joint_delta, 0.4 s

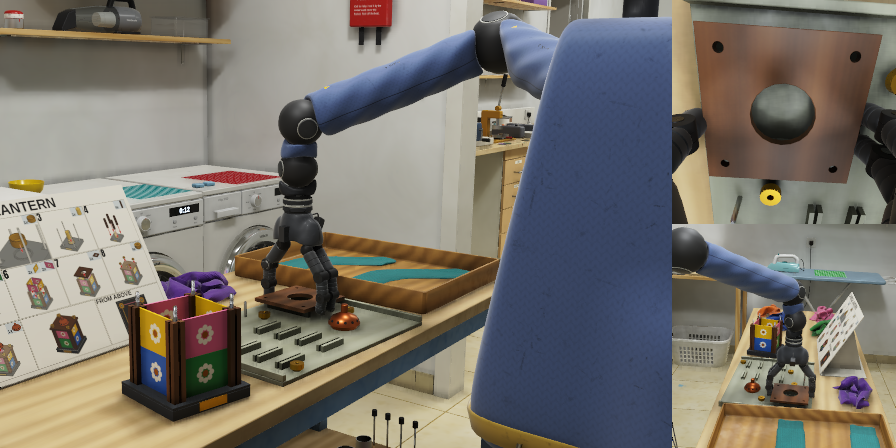R joints 112 40 -126 99 -66 12 -33, 793 -310 36, 0 -1 -100, -100 1 0, 126, tips 0 -77 177, 15 72 179, -15 72 178. Torso joints 627. Camera -242 975 506, 58 -79 -19, -80 -59 2

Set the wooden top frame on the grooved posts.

R530488516523478523542485t500522501i500483501m500481501
